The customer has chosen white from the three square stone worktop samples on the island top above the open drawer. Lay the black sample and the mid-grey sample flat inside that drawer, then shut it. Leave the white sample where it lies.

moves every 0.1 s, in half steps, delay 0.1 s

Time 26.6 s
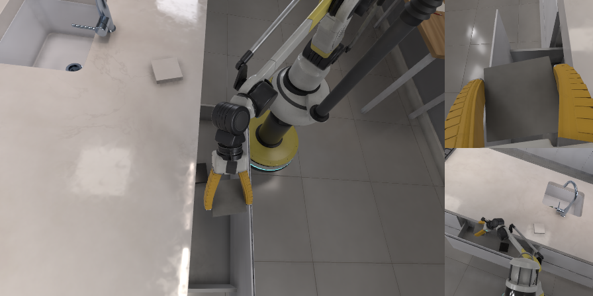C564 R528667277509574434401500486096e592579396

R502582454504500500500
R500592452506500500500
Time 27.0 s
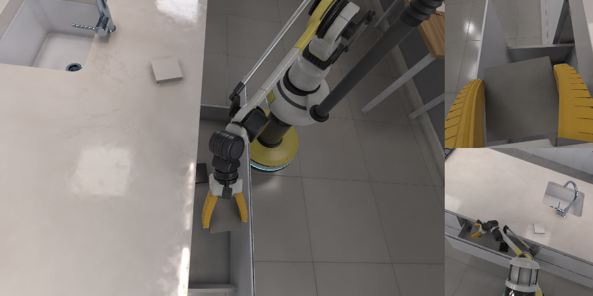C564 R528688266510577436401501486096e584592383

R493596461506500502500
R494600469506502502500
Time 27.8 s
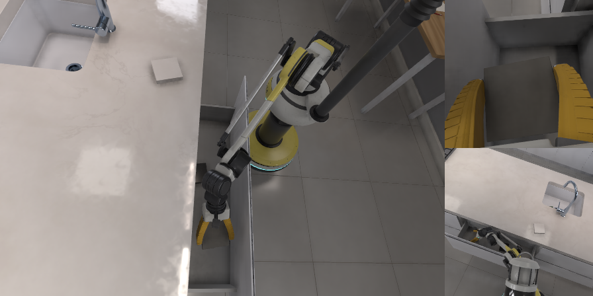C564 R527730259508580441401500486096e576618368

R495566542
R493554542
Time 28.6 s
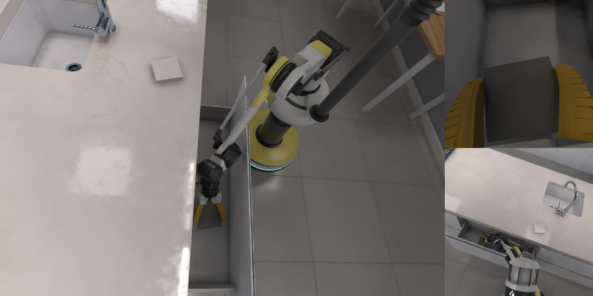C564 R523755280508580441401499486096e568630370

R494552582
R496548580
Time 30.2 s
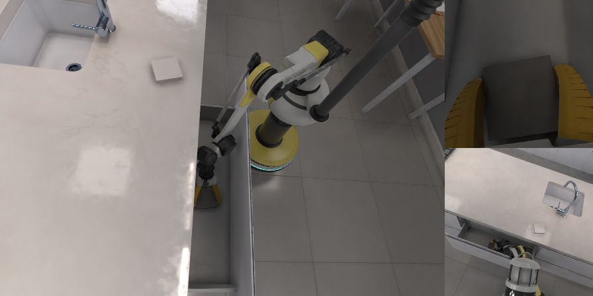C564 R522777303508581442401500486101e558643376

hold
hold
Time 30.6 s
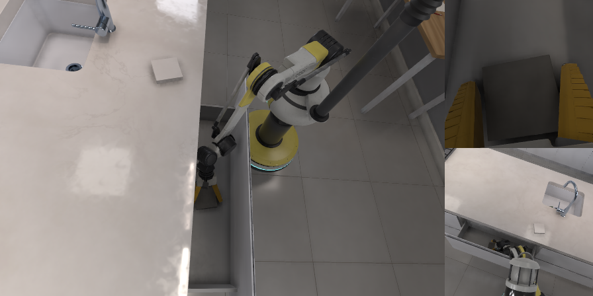C564 R522777303508581442401500486111e558643376

R501454490
R501444464
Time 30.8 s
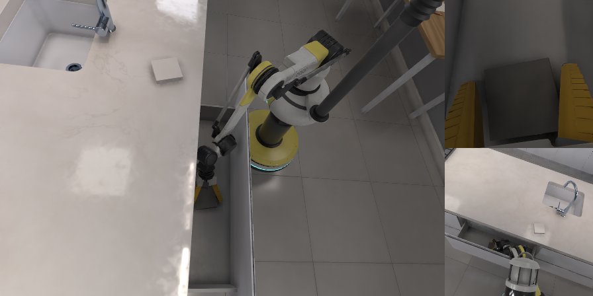C564 R522772302508581442401500486111e559639376

R501446436
R502444418
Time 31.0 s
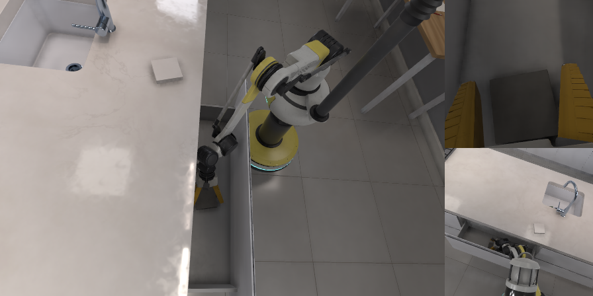C564 R522767295509581442401500486111e561635374

R504442418500500500490
R508444420
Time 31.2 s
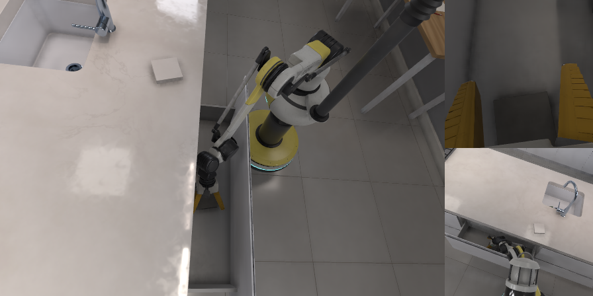C564 R522762289509581442401500486111e563634373

R510446427498500502477
R511448437
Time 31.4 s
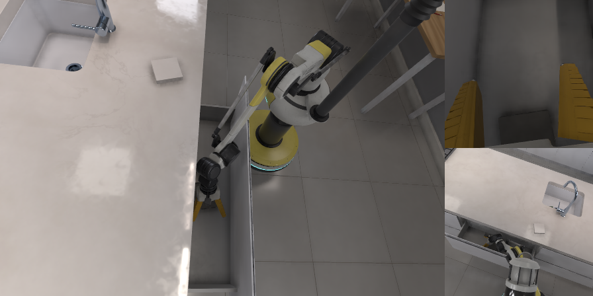C564 R523755279509582443401500485089e567630370

R511450443498502500486
R510452451
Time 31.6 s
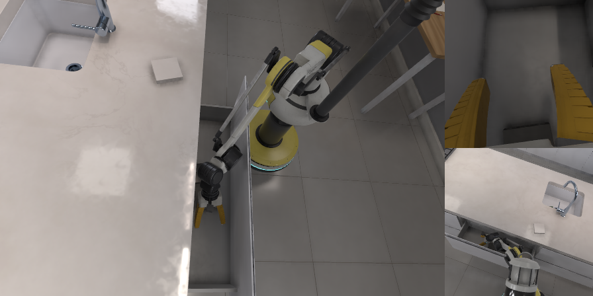C564 R524751274508582443401500485084e569629369

R510448453498500500479
R508438454
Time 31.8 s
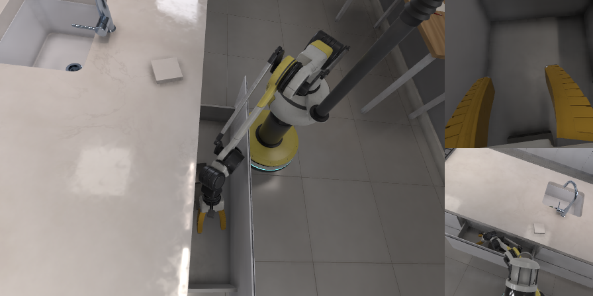C564 R525745269509582443401501486071e571627368

R508424452498500502465
R507408458496500500500
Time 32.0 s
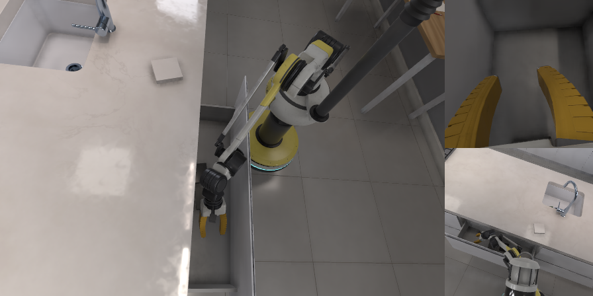C564 R526736263509582443401500485042e574622367

R502398470494500500460
R501390488494500500473
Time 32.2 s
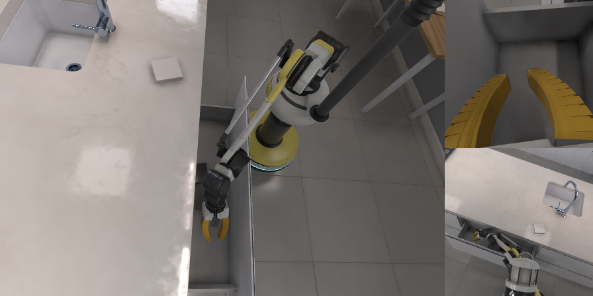C564 R527728260509581442401500485023e575620368

R504390506
R508394529498502504500
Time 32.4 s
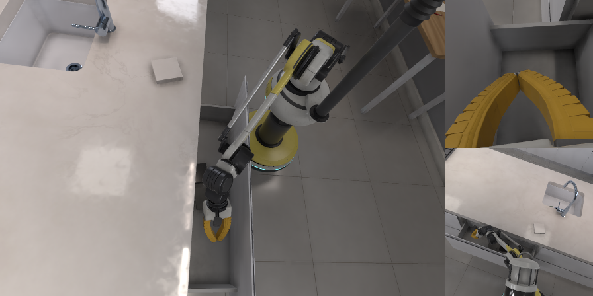C564 R527713260509580441401500485000e579609372

R514400547501504510500
R522404554503504512500
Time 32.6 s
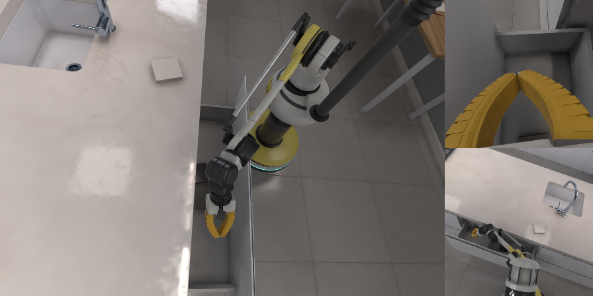C564 R528705263507580441401498486000e580604374

R534408555505504512500
R557426547507506517500
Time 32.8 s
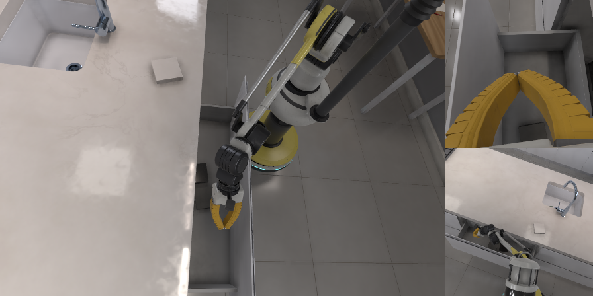C564 R530695269502581442401494488000e585594380

R581444537508506521500
R599470520510508523500
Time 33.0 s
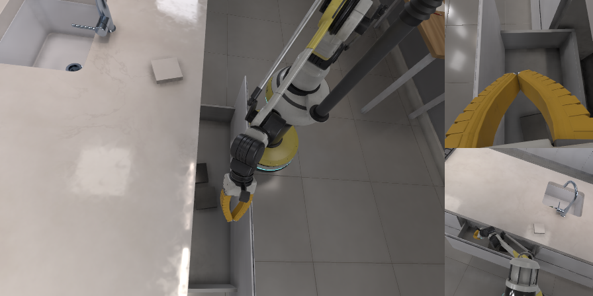C564 R540686274493583445402486490000e597581388

R608490509512508525500
R610508505512508527500
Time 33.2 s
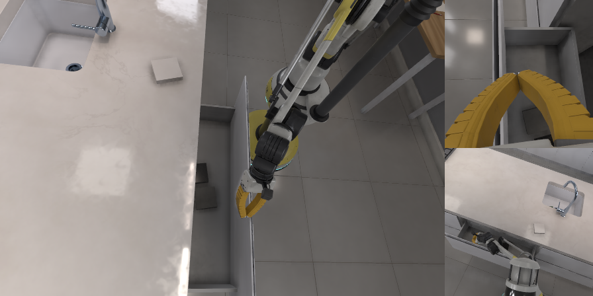C564 R548685275487584448402480492000e601579390

R604524506514508529500
R573548512516510531500
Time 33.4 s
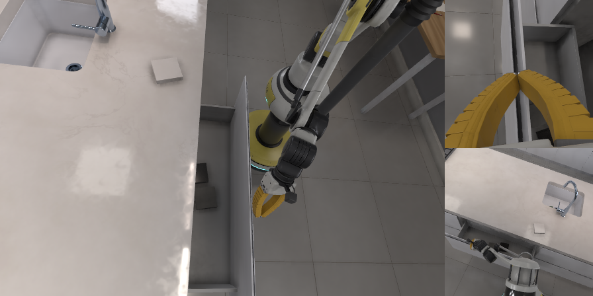C564 R562687276474584453406467494000e611575390

R543572515515512533500
R516588521515512533500
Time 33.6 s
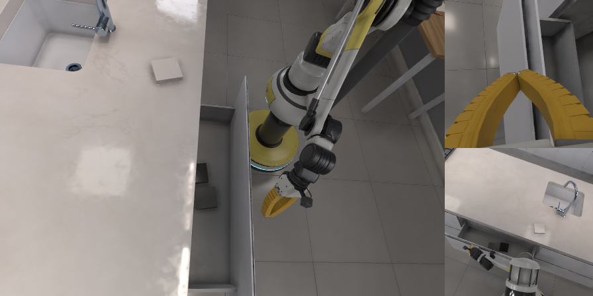C564 R567694278462583459410456496000e614578385

R500592522516510531500
R494578520514508525500
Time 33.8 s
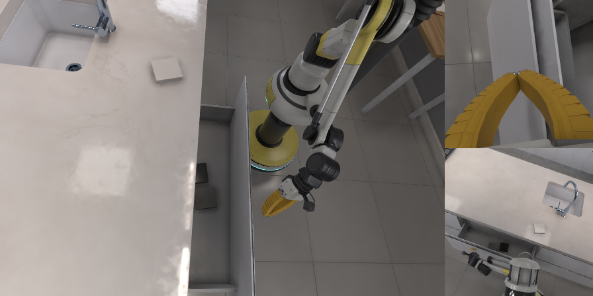C564 R568701279453580463414448496000e615580382

R495560516511506517500
R497532510507504509500
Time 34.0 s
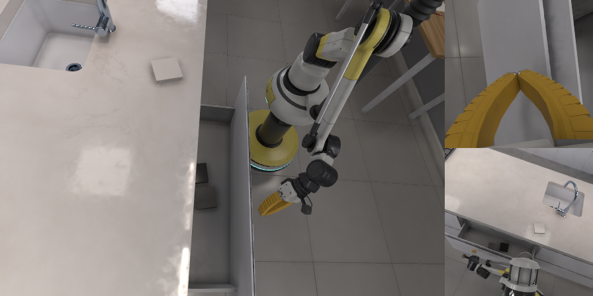C564 R567710282445577468420440496000e616588372

hold
hold
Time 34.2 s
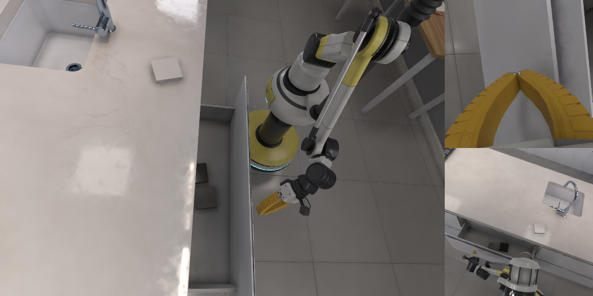C564 R567712282443576469421439496000e617589371

hold
R484500501
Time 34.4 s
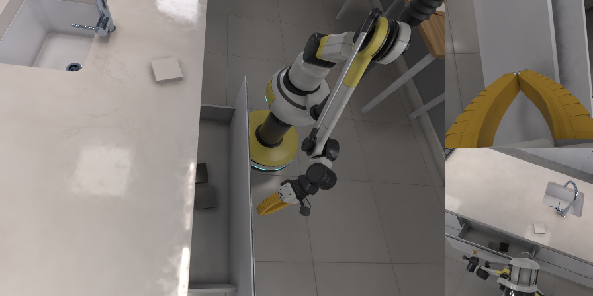C564 R567712282443577470420440496000e617589371

R470500500
R462500501
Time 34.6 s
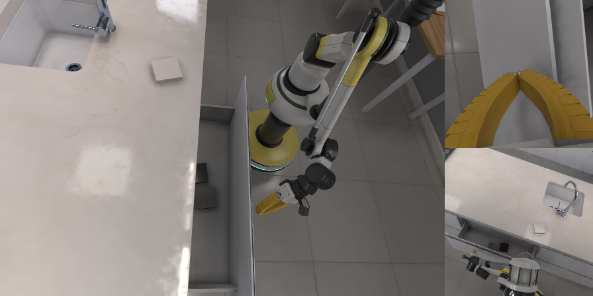C564 R564712282443577470420440496000e615589371

R462500501
R452500502
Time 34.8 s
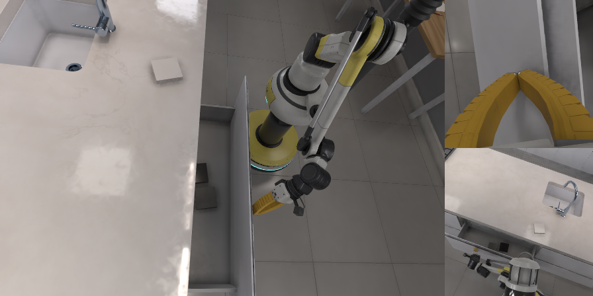C564 R561712282444577470420440496000e613589371

R432500503
R411500503
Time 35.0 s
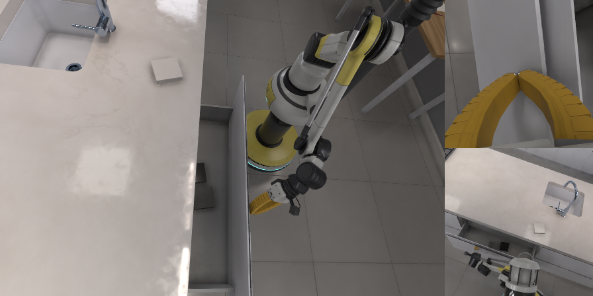C564 R557712282444577470420440496000e612589371

R402500502
R400500502
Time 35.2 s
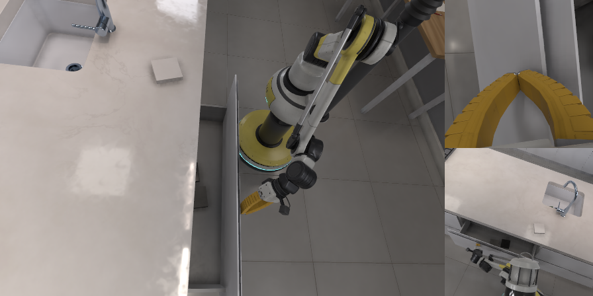C564 R545712283444577470420440496000e606591372

R402500502
R401500504
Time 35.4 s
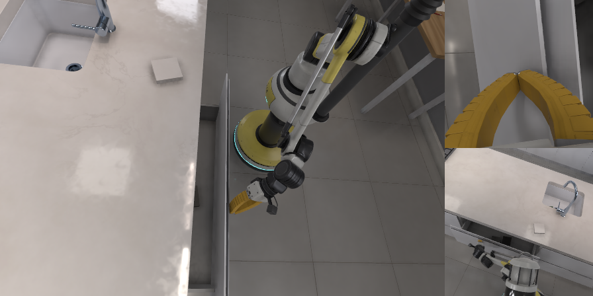C564 R535712283444577470420440496000e601592372

R403500504
R403500504
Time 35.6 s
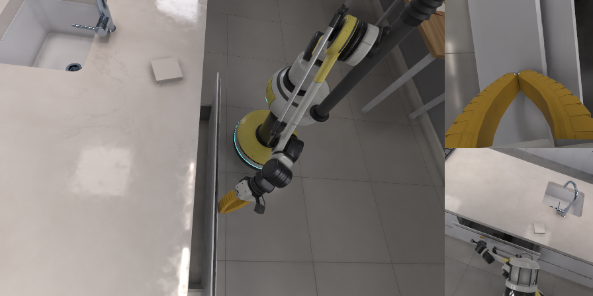C564 R528712283444577469420440496000e599593373

R409502505
R423500504
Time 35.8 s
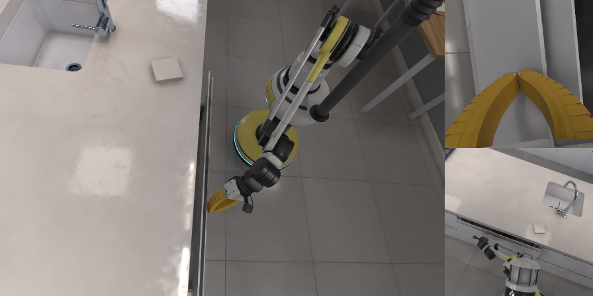C564 R518712283444577469420440496000e595595373

R446500504
R468500499
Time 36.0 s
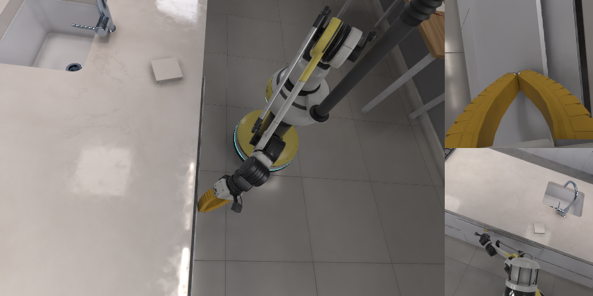C564 R511712284444577470420440496000e591597373

R480500500
R484500501
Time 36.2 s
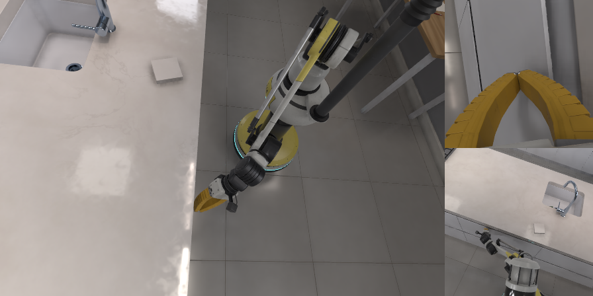C564 R508712284444577470420440496000e589598374

R486500501
R492500499
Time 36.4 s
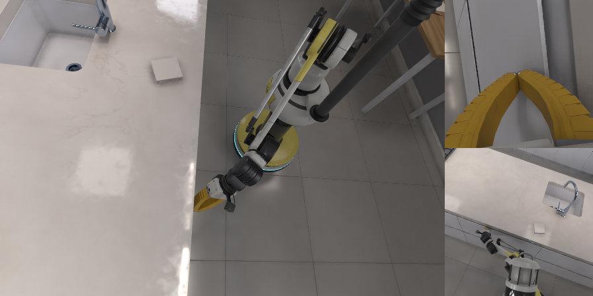C564 R506712284444577470420440496000e588598374

R496500500
hold
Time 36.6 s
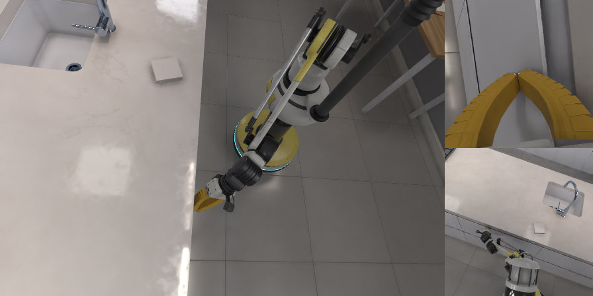C564 R506712284444577470420440496000e588598374

hold
R516498499500500500514
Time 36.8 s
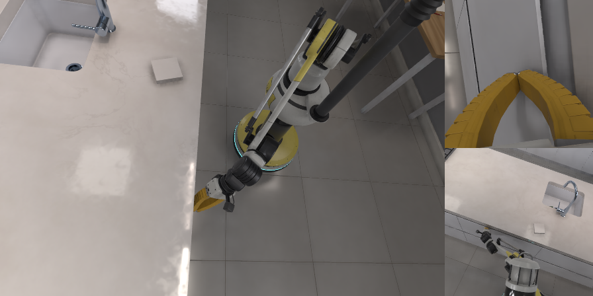C564 R506712284444577470420440496000e588598374

R538494499500500500521
R562486497
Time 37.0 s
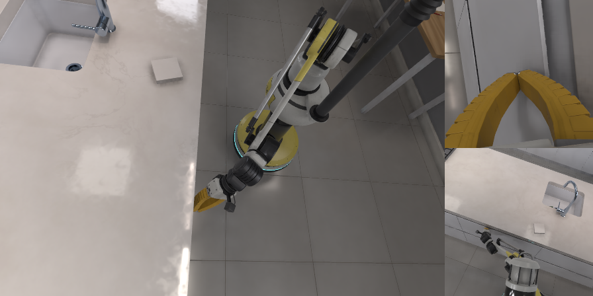C564 R510711284444577470420440496000e590597374

R574476498500500500540
R580464498500500500540
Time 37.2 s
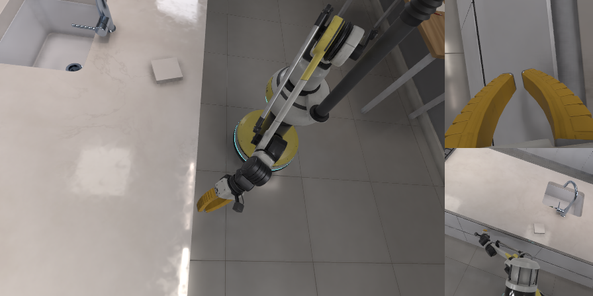C564 R515710284443577470420440496024e592596374

R578454498500500500540
R572452498500500500540
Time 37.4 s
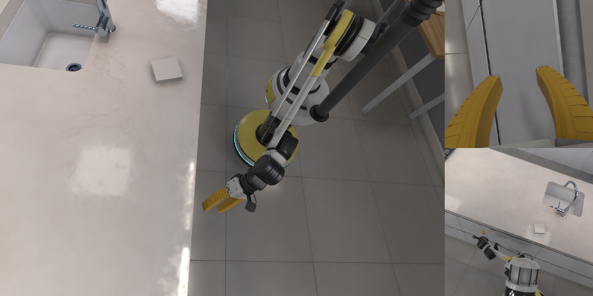C564 R526704284443577470420440496068e599589376

R564454497500500500540
R548466500500500500519
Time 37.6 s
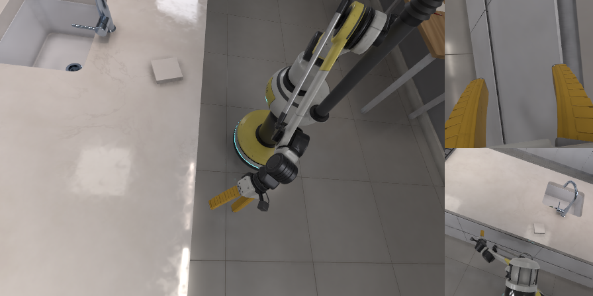C564 R531700283443576470421439496099e601587378

R532476499
R516488499
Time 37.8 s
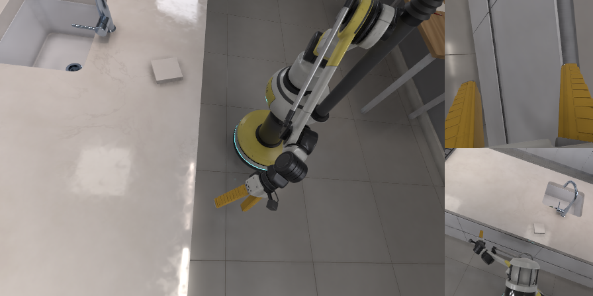C564 R536697283443577470420440496111e605584380

hold
R500500500
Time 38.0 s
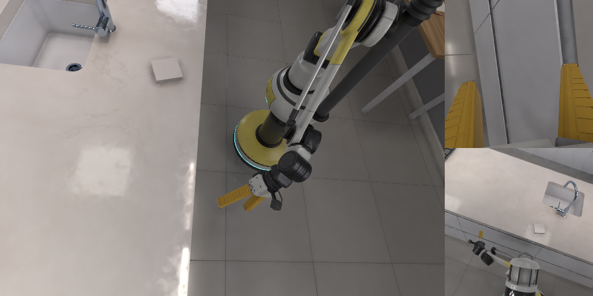C564 R537696283443576470420439496111e606583381

hold
hold
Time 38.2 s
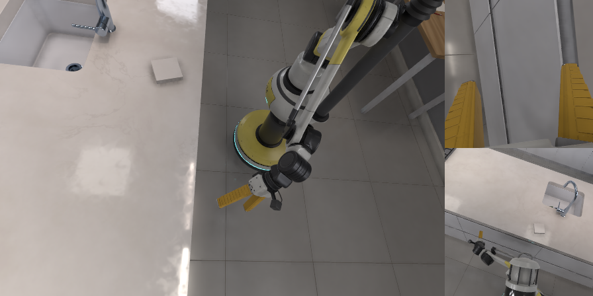C564 R537696283443577470420440496111e606583381

hold
hold
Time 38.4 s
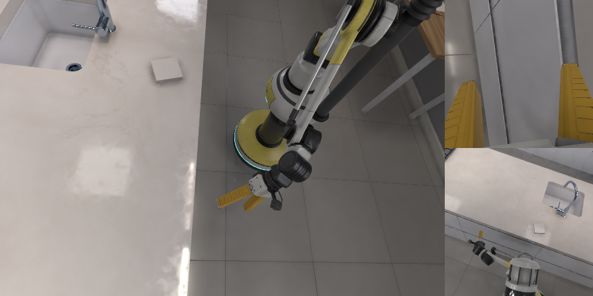C564 R537696283443577470420440496111e606583381

hold
hold
